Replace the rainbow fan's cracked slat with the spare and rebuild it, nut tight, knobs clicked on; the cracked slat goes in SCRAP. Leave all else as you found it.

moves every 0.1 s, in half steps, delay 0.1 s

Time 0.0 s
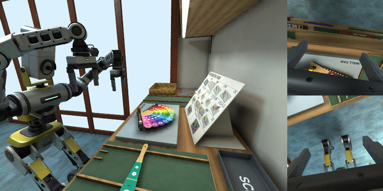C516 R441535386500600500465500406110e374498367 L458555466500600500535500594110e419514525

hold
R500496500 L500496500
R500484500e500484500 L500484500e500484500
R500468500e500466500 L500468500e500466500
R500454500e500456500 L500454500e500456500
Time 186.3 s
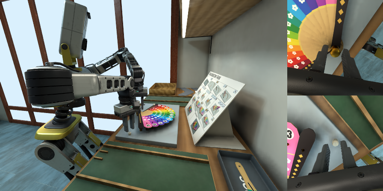C516 R483585385500600500430501429024e452519320 L492581437500600500400500501029e466499499

L500500500500546500500
L500500500500588500500e507516511
L500500500500608500500
L500500500500612500500
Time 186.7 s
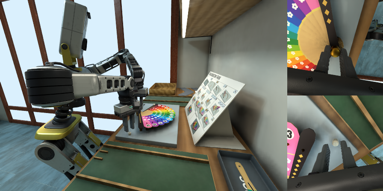C516 R483585385500600500430501429024e452519320 L492581437500600500414500551020e467502500

L500500500500612500492e507522511
L500500500500612500500
L500500500500612500500
L500500500500612500500e505516507
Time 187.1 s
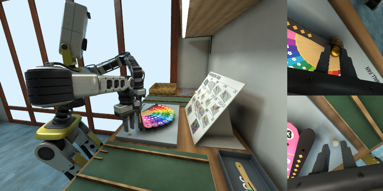C516 R483585385500600500430501429024e452519320 L492581437500600500479500598020e469508503

L500500500500612500500
L499500502500612500500
L499500502500612500500e505518504
L499500502502612501500
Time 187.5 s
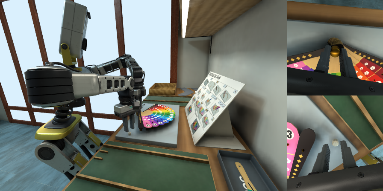C516 R483585385500600500430501429024e452519320 L492581437500600500558500582020e470511504

L499500502502610501500
L499500502500610500500e503514503
L499500502500612500500
L499500502500612500500
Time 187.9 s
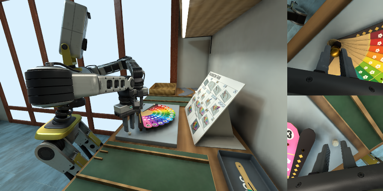C516 R483585384500600500430501429024e452519320 L492581437500600500599500514020e471515505

L499500502500612500500e503510500
L499500502501612498500
L500500500501612498500
L500500500500612500500e502510501
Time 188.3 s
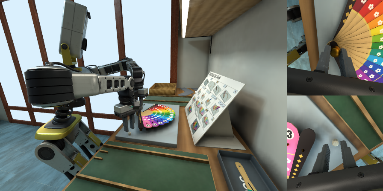C516 R483585385500600500430501429024e452519320 L492581437500600500577500437020e471518505

L500500500500612500500
L500500500500612500500
L500500500500612500500e502510501
L500500500500612500500
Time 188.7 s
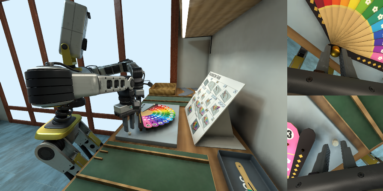C516 R483585385500600500430501429024e452519320 L492581437500600500506500400020e471520506

L500500500500612500500
L500500500500612500500e501506498
L500500500500612500500
L500500500500606500500
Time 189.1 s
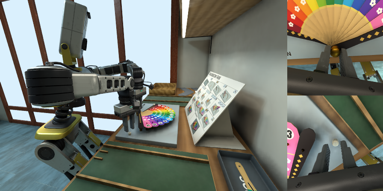C516 R483585385500600500430501429024e452519320 L492581437500600500431500428020e472522506

L500500500500566500500
L500500500500524500500
hold
hold
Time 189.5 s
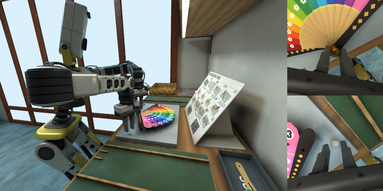C516 R483585385500600500430501429024e452519320 L492581437500600500413500451020e472523506

L500500500500454500510e500492497
L500500500500410500500
L500500500500390500500e498488499
L500500500500388500500
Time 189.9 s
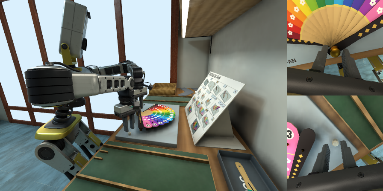C516 R483585385500600500430500429024e452519320 L492581437500600500449500414030e472521506

L500500500500388500500
L500500500500388500500e498488499
L500500500500388500500
L498500499500388500500
